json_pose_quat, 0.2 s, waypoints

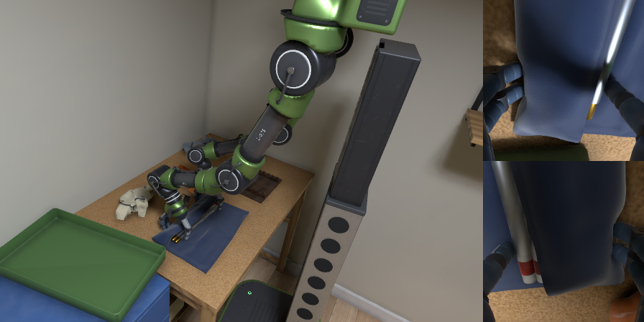R 402 -59 21, -1 0 -100, 99 -13 -1, 94, tips 0 -57 146, 12 54 146, -12 55 147. L 435 157 21, -2 1 -100, -99 13 2, 78, tips 0 49 146, 12 -46 147, -12 -46 146. Base. Camera -36 956 939, 25 -81 -52, -92 -37 13
{"right": {"position": [0.402, -0.059, 0.021], "rotation": [0.003, -0.753, -0.659, 0.007], "gripper": 0.094, "thumb": [0.000, -0.057, 0.146], "index": [0.012, 0.054, 0.146], "middle": [-0.012, 0.055, 0.147]}, "left": {"position": [0.435, 0.157, 0.021], "rotation": [0.004, 0.658, -0.753, -0.007], "gripper": 0.078, "thumb": [0.000, 0.049, 0.146], "index": [0.012, -0.046, 0.147], "middle": [-0.012, -0.046, 0.146]}, "base": [0.000, 0.000, 0.000]}

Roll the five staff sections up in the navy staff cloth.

{"right": {"position": [0.403, -0.059, 0.022], "gripper": 0.090, "thumb": [0.000, -0.063, 0.146], "index": [0.012, 0.042, 0.146], "middle": [-0.012, 0.044, 0.147]}, "left": {"position": [0.433, 0.158, 0.021], "gripper": 0.073, "thumb": [0.000, 0.045, 0.146], "index": [0.012, -0.042, 0.147], "middle": [-0.012, -0.042, 0.146]}}
